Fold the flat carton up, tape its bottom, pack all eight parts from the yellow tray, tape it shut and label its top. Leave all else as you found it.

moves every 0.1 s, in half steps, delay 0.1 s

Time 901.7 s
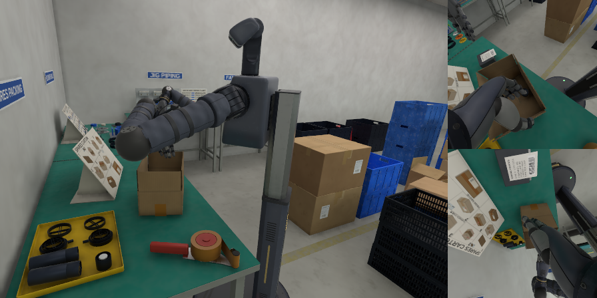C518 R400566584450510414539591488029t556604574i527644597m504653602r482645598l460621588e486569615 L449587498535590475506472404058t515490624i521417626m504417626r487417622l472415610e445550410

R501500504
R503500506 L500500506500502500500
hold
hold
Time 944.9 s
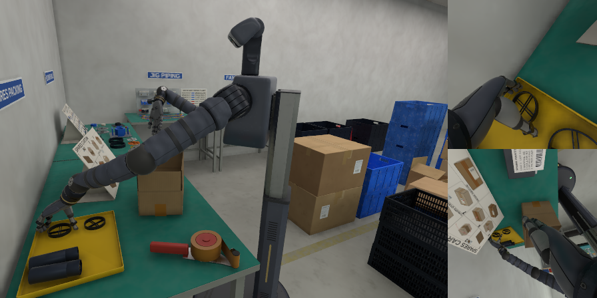C518 R397566579454510412539591490029t556604574i527644597m504653602r482645598l460621588e482569613 L352650455500600500600500503093t515507624i521400626m504399626r487398622l472400604e443567427

Lt500496500i500503500m500505500r500504500l500502501
Lt500495500i500504500r500504500l500502501
Lt500495500m500505500r500504500l500503501
Lt500495500i500503500m500505500r500504500l500504502
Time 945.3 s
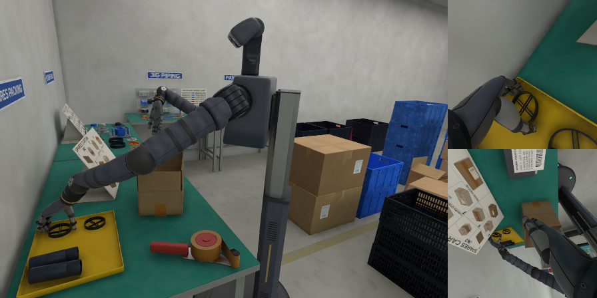C518 R397566579454510412539591490029t556604574i527644597m504653602r482645598l460621588e482569613 L352650455500600500600500503081t515500624i521405626m504405625r487404622l472404606e443567427

Lt500495500i500503500m500505500r500504500l500502501
Lt500499500i500503500m500501500r500505500l500508502
Lt500501500i500503500m500499500r500505500
Li500503500r500505500
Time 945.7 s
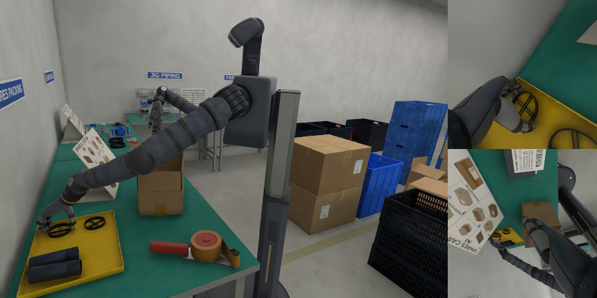C518 R397566579454510412539591490029t556604574i527644597m504653602r482645598l460621588e482569613 L352650455500600500600500503073t515497624i521409626m504408626r487409622l472409609e443567427

Li500503500r500505500l500505500
Li500503500r500499500
Li500503500r500499500l500504500
Li500503500l500504500
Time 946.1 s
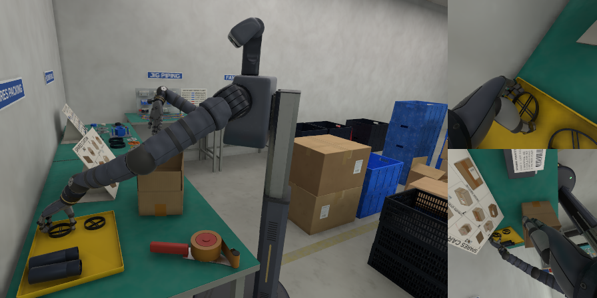C518 R397566579454510412539591490029t556604574i527644597m504653602r482645598l460621588e482569613 L352650455500600500600500503074t515499624i521412626m504408626r487414622l472417609e443567427

Lt500490501m500502500r500501500l500494500
Lt501472499i500511500m500507500r500503500
Lt502457493i500520498m500512499r500505500
L501482501t503455490i499524497m500512498r501507500
L506450503t502456490i499526497m500514498l500501500
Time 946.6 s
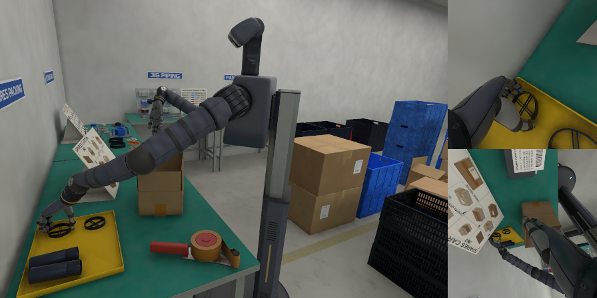C518 R397566579454510412539591490029t556604574i527644597m504653602r482645598l460621588e482569613 L352650455500600500600500503069t516494625i521412626m504409626r487412622l472413609e443567427

L519430515501508499500
L543426534502520496500e513460444
L559426548503530494500m501514498e516458444
L568428554503536494500e518460450
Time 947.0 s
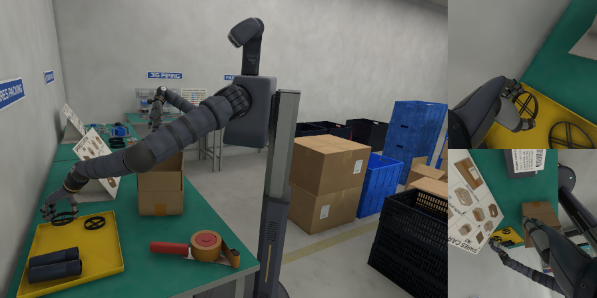C518 R397566579454510412539591490029t556604574i527644597m504653602r482645598l460621588e482569613 L356637459500600501600500496068t517493625i521412626m503409625r487412622l472414609e445561417

L569426556502540496500e515460458
L572426556502542496500
L571426554500546494500
L572426553499550493500
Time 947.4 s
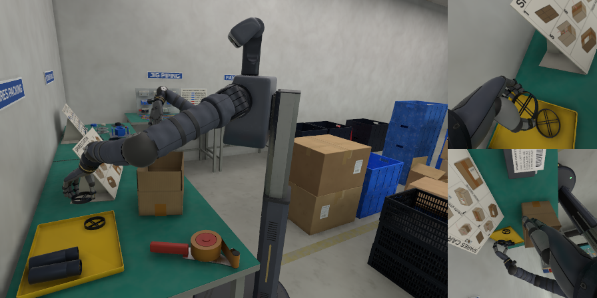C518 R397566579454510412539591490029t556604574i527644597m504653602r482645598l460621588e482569613 L372620471503600501594497467068t517493625i521412626m504409625r487412622l472414609e449552407

L573428554499552496500
L575430556499554496500
L579432555496556496500t500457490
L582436555496556496500
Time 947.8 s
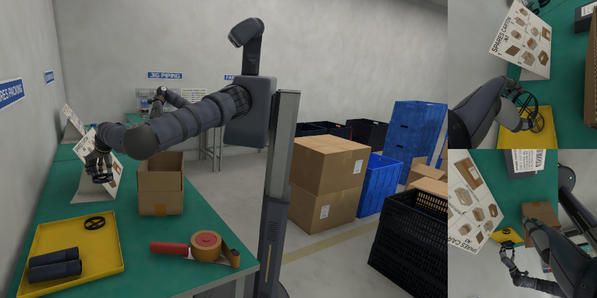C518 R397566579454510412539591490029t556604574i527644597m504653602r482645598l460621588e482569613 L388604483506600498575494434068t517493625i521412626m504409625r487412622l472414609e450546403

L585444555493556496500
L587452558493558496500
L595462559493556496500e474488525
L599474558490552495500
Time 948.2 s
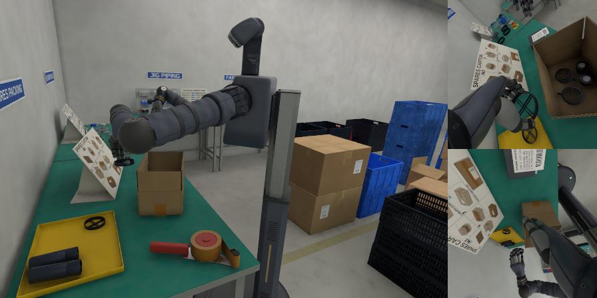C518 R398566579454510412539591490029t556604574i527644597m504653602r482645598l460621588e482569613 L404593493505599491545489411068t516493625i521412626m504409625r487412622l472414609e447542405

L600490557490548495500
L602508555490542495500
L579512540492528497500
L538506519496512498500
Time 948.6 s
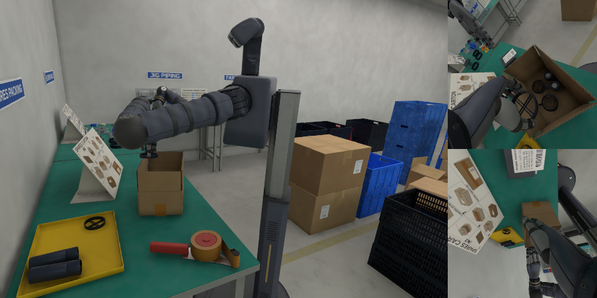C518 R398566579454510412539591490029t556604574i527644597m504653602r482645598l460621588e482569613 L429590506502598481504481402068t516493625i521412626m504409625r487412622l472414609e441543414

hold
hold
hold
L499546499
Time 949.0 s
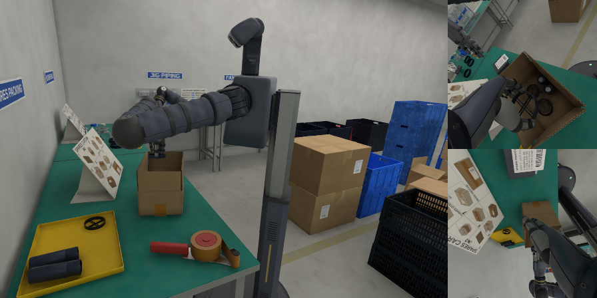C518 R397566579454510412539591490029t556604574i527644597m504653602r482645598l460621588e482569613 L434590509502598479499479402068t516493625i521412626m504409625r487412622l472414609e439544417

L499594499500502500500
L500612497
L500610500e511540503
L500608500
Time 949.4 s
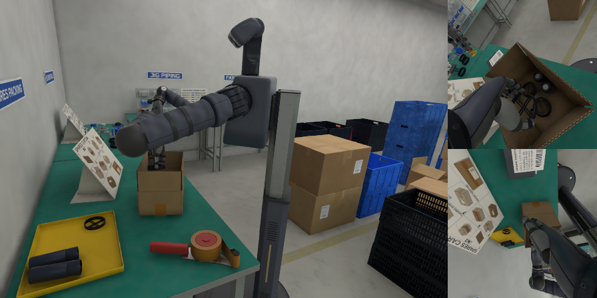C518 R398566579454510412539591490029t556604574i527644597m504653602r482645598l460621588e482569613 L433607509502598479498479402066t516493625i522414626m503409625r487412622l472414609e441551417

L500604500
L501598501
L501590499t499457490m502514499
L501568499
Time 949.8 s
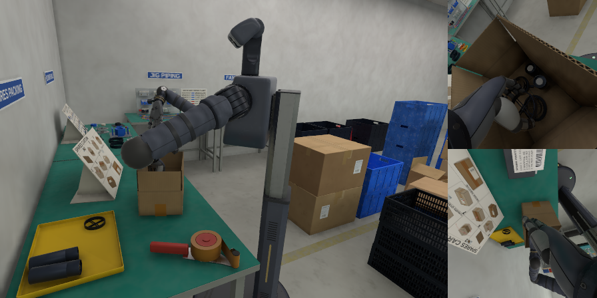C518 R397566579454510412539591490029t556604574i527644597m504653602r482645598l460621588e482569614 L433630509502598479498479402067t516493625i522414626m503409625r487412622l472414609e443560419

L501546499
L500522500
L500506500
hold
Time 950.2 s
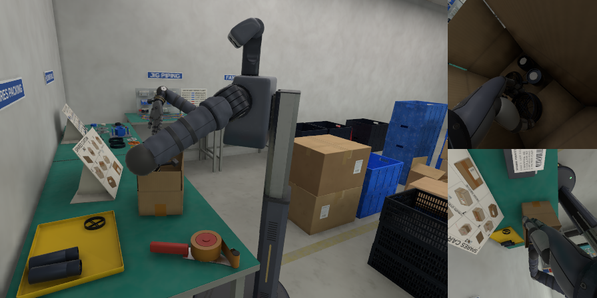C518 R397566579454510412539591490029t556604574i527644597m504653602r482645598l460621588e482569613 L434641508502598479498479402067t514493624i522414626m504409625r487411622l472414609e445565421

Lt502457490
Lt502467495i498518498m501511499r501506500
Lt500489500i499506500m500504500r500502500
Lt500501500i500499500m500499500r500499500l500499500
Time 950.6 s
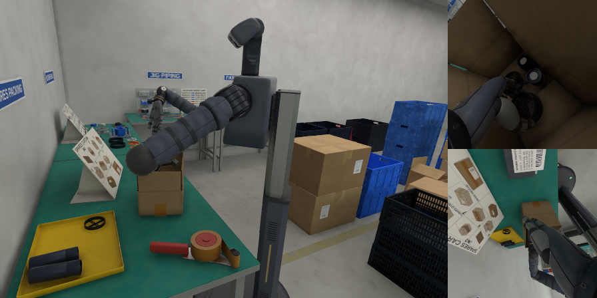C518 R397566579454510412539591490029t556604574i527644597m504653602r482645598l460621588e482569614 L433642508501598479498479402067t514493624i522414626m504409625r487411622l472414609e445565421

Lt499502500i500498500m500498500r500498500l500498500
Lt500502500i500497500m500496500r500496500l501499500
Lt500503500i500496500m500496500r500495500l500498499
Lt501512499i500488500m500489500r500490500l500490496
